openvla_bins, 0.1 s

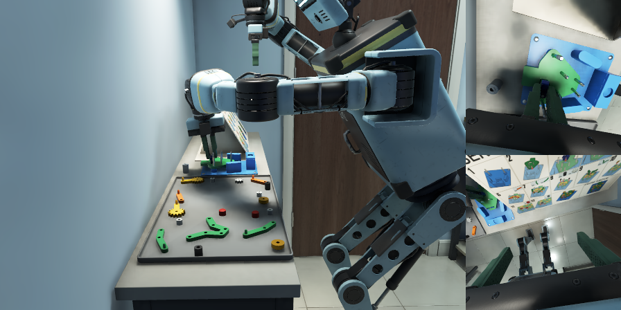R 80 -329 1312, 3 96 27, 5 -27 96, 110. L -67 -2 1167, 15 93 33, 99 -14 -6, 11. Base. Camera 1181, -3 -96 -27

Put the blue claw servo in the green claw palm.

128 128 128 128 128 128 255 127 128 127 128 128 128 0 128 128 128
